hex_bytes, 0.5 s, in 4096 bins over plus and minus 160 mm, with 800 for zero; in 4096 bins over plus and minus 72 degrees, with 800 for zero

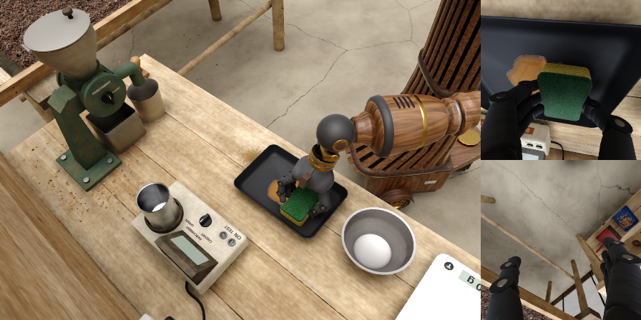R -151 667 1245, 0 100 0, 4 0 -100, 126, tips 0 -75 145, 23 74 147, 0 74 147, -23 74 147. L 53 810 421, -29 94 -15, 71 11 -69, 55, tips 0 38 145, 23 -35 147, 0 -35 147, -23 -34 147. Camera 841, -10 82 56, 99 12 0

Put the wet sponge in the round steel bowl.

80380780080080080100080080080080080080080080080080080080080A64182C800800801AE98007E980880080080080080F7FF800800800
